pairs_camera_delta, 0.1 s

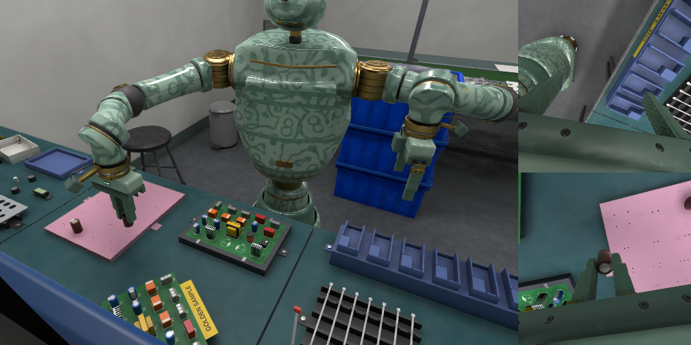R -314 101 735, -2 84 54, -90 -25 35, 21. L 339 17 731, -1 84 55, -21 53 -82, 110. Base. Camera 574, 2 -84 -54

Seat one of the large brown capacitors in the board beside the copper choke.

R: position x=+49 y=+3 z=-4 rotation rx=-0.1 ry=+0.1 rz=-0.2 grip=-6 | L: position x=+0 y=+0 z=+0 | base forward=+0 left=+0 turn_left=+0.0
